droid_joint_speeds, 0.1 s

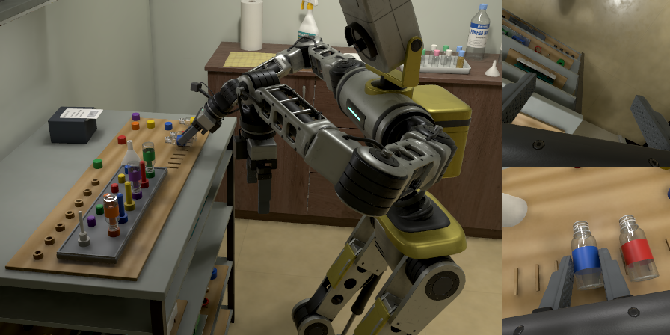R joints 75 89 -90 120 -141 52 68, 462 -435 914, 68 -21 -71, -30 -95 0, 30. L joints 109 50 -86 117 110 -101 69, 362 179 1061, 0 0 -100, 0 100 0, 110. Torso joints 383. Base. Camera 556 1155 1607, -16 -88 -45, -98 18 1

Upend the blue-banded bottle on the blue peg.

[0.29, 0.08, 0.41, 0.11, 0.64, 0.44, -0.49, 0.77, 0.00, 0.00, 0.00, 0.00, 0.00, 0.00, 0.00, 0.00, 0.000, 0.000, 0.000, 0.00]
